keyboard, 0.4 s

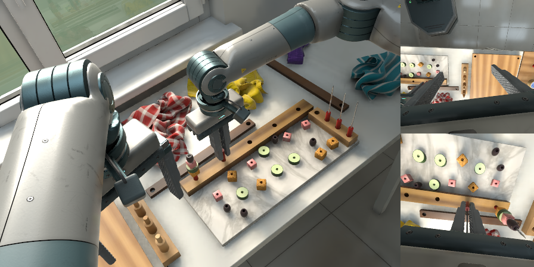R -53 713 539, 0 100 -1, -82 0 -57, 11. L -162 479 245, 0 100 0, -70 0 -71, 128. Camera 780, -12 76 64, 99 15 0

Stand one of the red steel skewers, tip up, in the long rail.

R> f11 x11
